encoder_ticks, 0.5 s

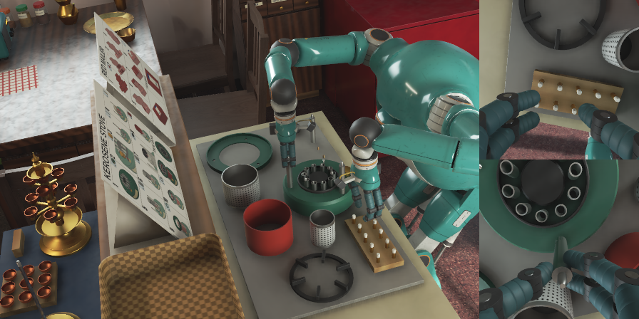R joints 128 30 -72 78 99 -97 2, 502 67 171, 0 -1 -100, 25 97 -1, 7, tips 0 -13 146, 12 12 147, -12 12 146. L joints 143 109 -99 120 -70 96 -42, 400 370 200, -1 0 -100, 14 -99 0, 35, tips 0 27 145, 12 -26 146, -12 -26 147. Torso joints 359. Base. Camera 892 1426 1245, -14 -79 -60, -96 26 -11
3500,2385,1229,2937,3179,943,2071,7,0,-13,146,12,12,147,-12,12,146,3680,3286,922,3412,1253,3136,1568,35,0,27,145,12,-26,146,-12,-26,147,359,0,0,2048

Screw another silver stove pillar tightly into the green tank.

3525,2388,1189,2931,3212,973,2781,0,0,-1,141,12,5,144,-12,7,145,3678,3286,920,3412,1252,3134,1567,35,0,27,145,12,-26,146,-12,-26,147,360,0,0,2048
